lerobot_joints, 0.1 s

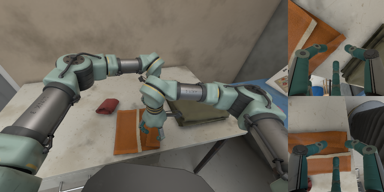R joints 82 13 -85 111 -139 122 81, 407 -7 868, 1 -5 -100, -90 44 -3, 48, tips 0 -32 146, 28 16 147, -27 16 146. L joints 94 9 -102 71 -111 90 24, 584 5 868, 6 -5 -100, 98 -19 7, 48, tips 0 32 147, 28 -16 147, -28 -16 146. Torso joints 304. Base. Head 6 42. Camera 111 6 1345, 74 8 -67, 10 -99 0
{"right_j1.pos": 82.4, "right_j2.pos": 13.5, "right_j3.pos": -85.1, "right_j4.pos": 110.5, "right_j5.pos": -138.6, "right_j6.pos": 122.0, "right_j7.pos": 80.6, "right_grip.pos": 34, "right_thumb_x.pos": 0.0, "right_thumb_y.pos": -31.9, "right_thumb_z.pos": 146.1, "right_index_x.pos": 27.8, "right_index_y.pos": 16.1, "right_index_z.pos": 146.7, "right_middle_x.pos": -27.4, "right_middle_y.pos": 16.0, "right_middle_z.pos": 146.2, "left_j1.pos": 94.4, "left_j2.pos": 9.1, "left_j3.pos": -102.5, "left_j4.pos": 71.5, "left_j5.pos": -110.7, "left_j6.pos": 90.2, "left_j7.pos": 23.8, "left_grip.pos": 34, "left_thumb_x.pos": 0.0, "left_thumb_y.pos": 31.8, "left_thumb_z.pos": 146.6, "left_index_x.pos": 27.8, "left_index_y.pos": -16.0, "left_index_z.pos": 146.5, "left_middle_x.pos": -27.8, "left_middle_y.pos": -16.1, "left_middle_z.pos": 146.4, "t1.pos": 303.5, "forward.pos": 0.0, "left.pos": 0.0, "turn_left.pos": 0.0, "pan.pos": 6.0, "tilt.pos": 42.0}

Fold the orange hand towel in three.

{"right_j1.pos": 82.2, "right_j2.pos": 13.1, "right_j3.pos": -85.5, "right_j4.pos": 110.0, "right_j5.pos": -138.9, "right_j6.pos": 122.1, "right_j7.pos": 81.0, "right_grip.pos": 37, "right_thumb_x.pos": 0.0, "right_thumb_y.pos": -34.9, "right_thumb_z.pos": 147.1, "right_index_x.pos": 30.8, "right_index_y.pos": 17.1, "right_index_z.pos": 146.7, "right_middle_x.pos": -30.4, "right_middle_y.pos": 18.0, "right_middle_z.pos": 147.2, "left_j1.pos": 94.1, "left_j2.pos": 8.1, "left_j3.pos": -102.9, "left_j4.pos": 69.2, "left_j5.pos": -110.1, "left_j6.pos": 90.8, "left_j7.pos": 21.7, "left_grip.pos": 36, "left_thumb_x.pos": 0.0, "left_thumb_y.pos": 34.8, "left_thumb_z.pos": 146.7, "left_index_x.pos": 29.8, "left_index_y.pos": -17.0, "left_index_z.pos": 146.5, "left_middle_x.pos": -29.8, "left_middle_y.pos": -17.1, "left_middle_z.pos": 146.4, "t1.pos": 303.6, "forward.pos": -0.1, "left.pos": 0.3, "turn_left.pos": 0.0, "pan.pos": 6.0, "tilt.pos": 42.0}
